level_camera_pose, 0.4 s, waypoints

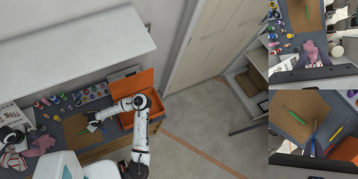R -233 1217 253, 1 100 0, 62 0 78, 13. L -581 1063 135, 0 100 0, 37 0 -93, 50. Base. Camera 1281, 0 91 40, 100 1 0
R442804313501600500562500578013 L355766284500600500537500407050 B500500500

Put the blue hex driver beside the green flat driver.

R426804308500600500521500598009
